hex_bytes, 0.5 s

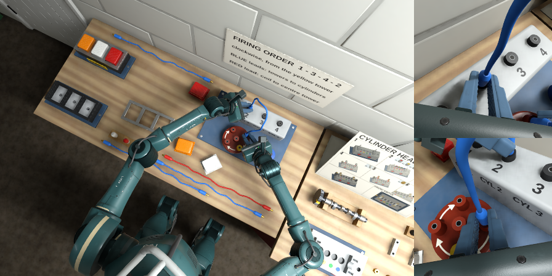R 161 1150 206, -30 65 70, 92 -1 39, 14. L 168 1122 322, 71 68 18, 23 1 -97, 15. Base. Camera 1236, -1 99 17, 100 1 0

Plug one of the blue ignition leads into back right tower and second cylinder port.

85F8027AB800800800FF285F8017A9800800800FFF800800800
